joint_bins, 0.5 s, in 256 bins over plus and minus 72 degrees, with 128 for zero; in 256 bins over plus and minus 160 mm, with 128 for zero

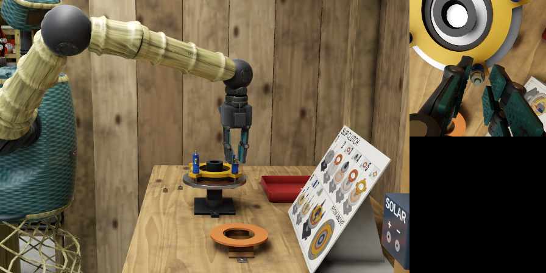R joints 135 35 44 96 -55 -74 -67, 771 -220 174, 0 0 -100, 95 31 0, 25. Torso joints 498. Base. Camera 881 -1688 512, -13 97 -19, 99 14 1

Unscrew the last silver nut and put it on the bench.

138 117 109 128 144 140 224 56 128 128 128 128
